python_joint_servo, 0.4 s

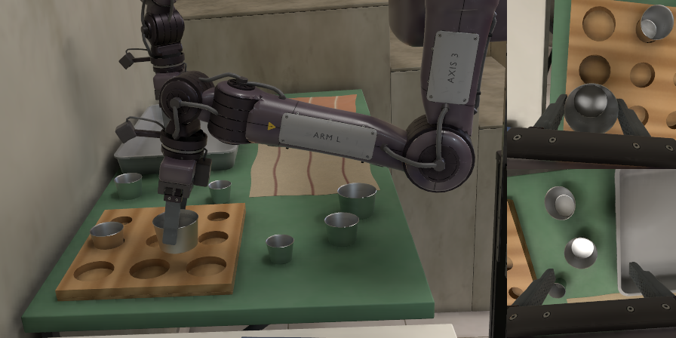R joints 82 37 -96 72 -77 -3 125, 560 -239 132, 0 0 -100, 0 -100 0, 110. L joints 2 1 -7 105 -8 -94 16, 497 169 98, 22 0 -98, 1 -100 0, 71. Torso joints 837. Base. Camera 272 1133 556, 9 -93 -36, -99 -7 -8
right.servo_j([1.433, 0.637, -1.682, 1.250, -1.350, -0.045, 2.188])
right.gripper.move(0.110)
left.servo_j([0.041, 0.015, -0.131, 1.827, -0.144, -1.645, 0.286])
left.gripper.move(0.071)
torso.move(0.837)
base.move(0.000, 0.000, 0.000)

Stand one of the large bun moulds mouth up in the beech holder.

right.servo_j([1.433, 0.639, -1.682, 1.253, -1.351, -0.046, 2.190])
left.servo_j([0.308, -0.005, -0.130, 1.509, -0.132, -1.589, 0.271])
left.gripper.move(0.068)
